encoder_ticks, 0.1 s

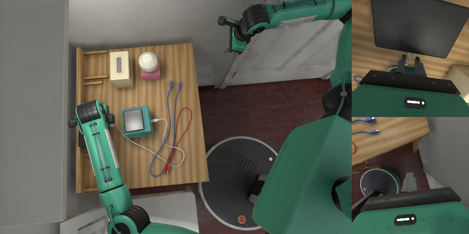R joints 44 80 -45 126 79 -80 18, 474 -381 128, 23 11 -97, 43 -90 0, 0. L joints 75 18 -74 61 72 -92 76, 744 125 64, 1 0 -100, 58 -81 0, 25. Torso joints 561. Base. Camera 415 134 977, 11 -19 -98, -87 -50 0
2551,2956,1533,3484,2949,1141,2253,0,2901,2250,1202,2742,2863,1004,2917,25,561,0,0,2048

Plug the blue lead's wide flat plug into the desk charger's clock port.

2551,2956,1533,3484,2949,1141,2253,0,2933,2253,1221,2768,2878,955,2919,19,561,0,0,2048
